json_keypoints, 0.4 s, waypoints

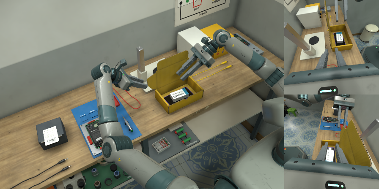R 669 -152 174, 14 78 -61, 98 -18 0, 32. L 756 22 148, -6 -74 -67, -100 7 0, 29. Base. Camera -54 480 1081, 59 -33 -74, -54 -84 -6
{"right": {"points": [651.8, -245.6, 247.8, 643.2, -147.7, 174.2, 694.3, -156.9, 174.3]}, "left": {"points": [763.0, 110.3, 228.2, 731.6, 23.5, 147.7, 780.9, 19.8, 147.6]}, "base": [0.0, 0.0, 0.000]}

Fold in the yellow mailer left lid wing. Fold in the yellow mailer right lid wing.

{"right": {"points": [690.9, -217.2, 359.4, 689.8, -125.9, 280.9, 709.7, -127.8, 280.9]}, "left": {"points": [763.3, 110.2, 228.4, 732.1, 23.3, 147.8, 781.3, 19.7, 147.8]}, "base": [0.0, -0.1, 0.000]}
